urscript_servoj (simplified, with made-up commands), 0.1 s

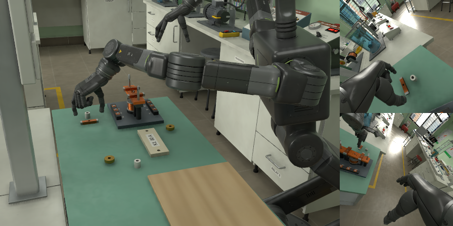R joints 13 124 23 126 105 -62 49, 415 -287 219, 0 0 -100, 100 0 0, 96, tips 15 -12 123, 21 106 124, 4 106 125, -13 107 122, -28 104 102. L joints 108 7 -100 59 65 -75 76, 698 40 48, 0 0 -100, -94 -33 0, 48, tips 15 -3 124, 15 -90 126, 7 -44 74, -10 -40 66, -21 -39 59. Torso joints 170. Base. Camera 436 1139 556, -1 -91 -42, -100 0 2
right: servoj([0.2287, 2.1673, 0.4047, 2.1935, 1.8362, -1.0775, 0.8507])
right: rq_move(0)
right: set_thumb([0.015, -0.012, 0.123])
right: set_index([0.021, 0.106, 0.124])
right: set_middle([0.004, 0.106, 0.125])
right: set_ring([-0.013, 0.107, 0.122])
right: set_little([-0.028, 0.104, 0.102])
left: servoj([1.8920, 0.1223, -1.7502, 1.0327, 1.1420, -1.3082, 1.3346])
left: rq_move(127)
left: set_thumb([0.015, -0.003, 0.124])
left: set_index([0.015, -0.090, 0.126])
left: set_middle([0.007, -0.044, 0.074])
left: set_ring([-0.010, -0.040, 0.066])
left: set_little([-0.021, -0.039, 0.059])
set_torso([0.170])
set_base([0.000, 0.000, 0.0000])

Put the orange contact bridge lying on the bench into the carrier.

left: servoj([1.8798, 0.1209, -1.7533, 1.0342, 1.1318, -1.3013, 1.3436])
left: rq_move(128)
left: set_thumb([0.015, -0.004, 0.124])
left: set_index([0.016, -0.090, 0.126])
left: set_middle([0.007, -0.044, 0.073])
set_base([0.000, 0.000, -0.0003])
